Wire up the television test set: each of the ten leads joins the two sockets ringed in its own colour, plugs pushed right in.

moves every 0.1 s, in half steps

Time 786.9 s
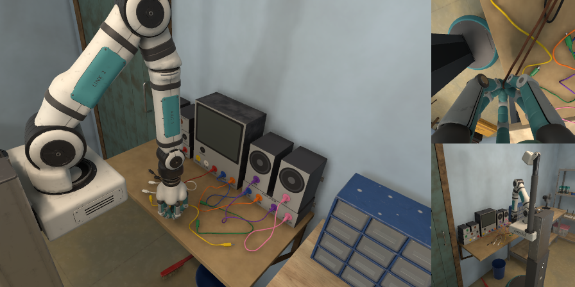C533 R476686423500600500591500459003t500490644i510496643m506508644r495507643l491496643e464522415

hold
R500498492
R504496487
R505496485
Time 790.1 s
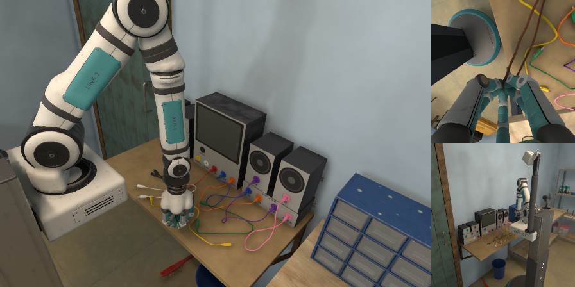C533 R482683410500600500591500459003t500490644i510496643m506508644r495507643l491496643e465520405

R522494485
R536488477500502500500
R546478475500504500500
R548466481500506500500
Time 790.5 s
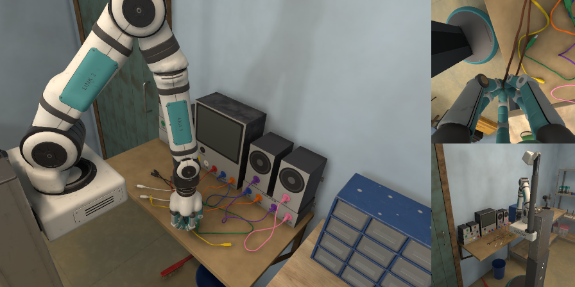C533 R490679406500600500590500457003t500490644i510496643m506508644r495507643l491496643e465519400

R543454492500508500500
R537446504500508500500
R527442513500510500500
R518440519500510500500
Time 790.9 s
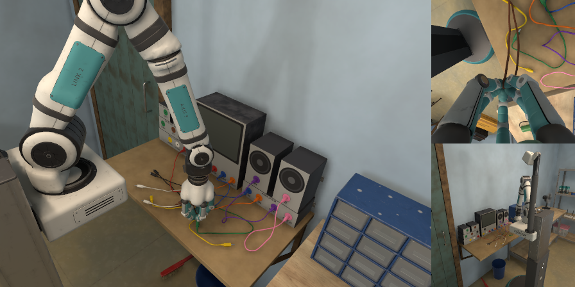C533 R498667408500600500587500450003t500490644i510496643m506508644r495507643l491496643e457513397

R511438523500510500500
R505438526500510500500
R498440530500510500500
R494444534500510500500
